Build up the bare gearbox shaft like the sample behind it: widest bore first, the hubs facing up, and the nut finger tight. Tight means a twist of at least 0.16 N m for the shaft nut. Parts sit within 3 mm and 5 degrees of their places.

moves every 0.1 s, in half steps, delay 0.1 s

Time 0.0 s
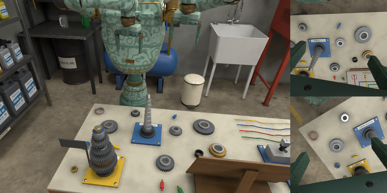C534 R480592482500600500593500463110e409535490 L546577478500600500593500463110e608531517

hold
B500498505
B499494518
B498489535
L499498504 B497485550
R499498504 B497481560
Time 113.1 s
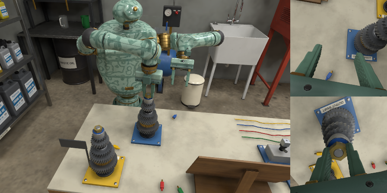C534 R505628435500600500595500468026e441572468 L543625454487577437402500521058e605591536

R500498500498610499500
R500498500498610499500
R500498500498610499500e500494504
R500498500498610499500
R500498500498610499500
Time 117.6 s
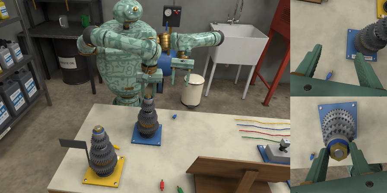C534 R505628435500600500401500486037e441571469 L543625454487577437402500521058e605591536

R500498500499390502500
R499500502499390502500
R499500502500390500500
R499498502500390500500
R499498502502390501500
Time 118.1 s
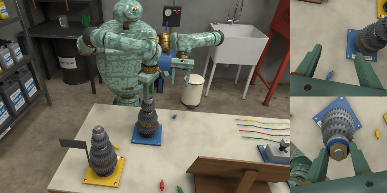C534 R505628435500600500462500407037e441571468 L543625454487577437402500521058e605591536

R499498502501390503500
R500500500499390502500
R500498500500390500500
R500498500502390501500
R499498502502394501500
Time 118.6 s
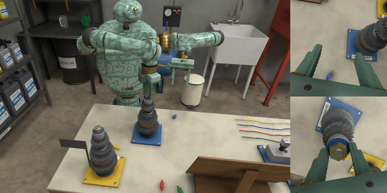C534 R505628435500600500561500421037e441572468 L543625454487577437402500521058e605591536

R499500502500410500500
R499500502500430500500
R499500502499460502500
hold
R500498500500498500500
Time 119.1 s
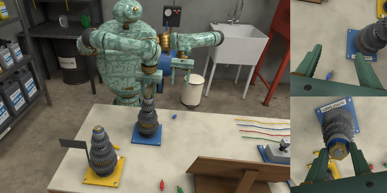C534 R505628435500600500598500482037e441572468 L543625454487577437402500521058e605591536

R500498500500500500463
hold
hold
hold
R499500502500508500500
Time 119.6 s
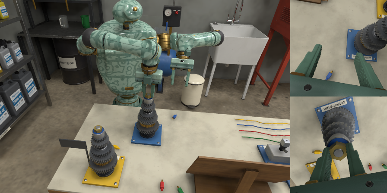C534 R505628435499600500598500483026e441572468 L543625454487577437402500521058e605591536

R499500502501546498500
R499500502501588498500
R500500500499606497500
R502500501499610497500
R502500501499610497500
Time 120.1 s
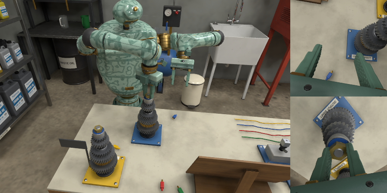C534 R505628435499600500575501434026e441572468 L543625454487577437402500521058e605591536

R502500501499610497500
R502500501497610498500e500492504
R500500500497610498500
R500500500497610498500
R501500498497608498500
